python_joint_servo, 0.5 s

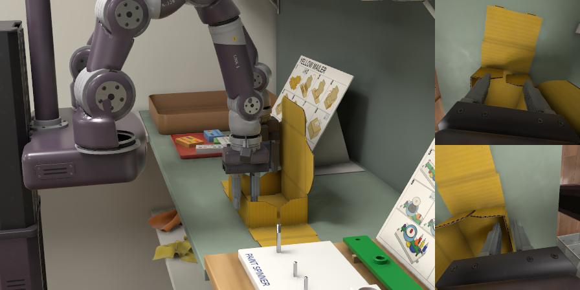R joints -10 16 43 106 0 16 -78, 356 -139 51, -1 0 -100, -100 4 1, 28. L joints -23 34 21 96 -1 29 -67, 431 32 74, 1 1 -100, 100 -2 1, 70. Torso joints 781. Base. Camera -5 -1613 584, 19 95 -26, 98 -21 -2
right.servo_j([-0.167, 0.287, 0.749, 1.847, -0.004, 0.271, -1.358])
right.gripper.move(0.028)
left.servo_j([-0.408, 0.599, 0.362, 1.675, -0.026, 0.500, -1.164])
left.gripper.move(0.070)
torso.move(0.781)
base.move(0.000, 0.000, 0.000)

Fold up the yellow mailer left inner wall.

right.servo_j([-0.161, 0.208, 0.696, 1.885, -0.002, 0.368, -1.278])
left.servo_j([-0.408, 0.610, 0.364, 1.671, -0.016, 0.502, -1.175])
